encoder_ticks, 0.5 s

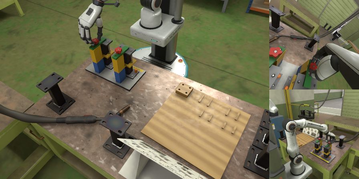R joints 9 -8 123 -11 33 -5, 567 -68 246, 0 -1 -100, 98 -19 0, 30, tips 21 41 177, 30 91 179, 5 93 178, -18 87 173, -39 90 155. Torso joints 342. Base. Camera 1265 733 981, -52 -40 -76, -56 82 -5
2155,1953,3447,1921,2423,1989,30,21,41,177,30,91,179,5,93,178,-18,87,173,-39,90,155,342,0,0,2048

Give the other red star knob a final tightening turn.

2155,1953,3448,1921,2422,1989,11,26,81,161,29,65,169,6,78,173,-18,84,173,-40,87,155,342,0,0,2048
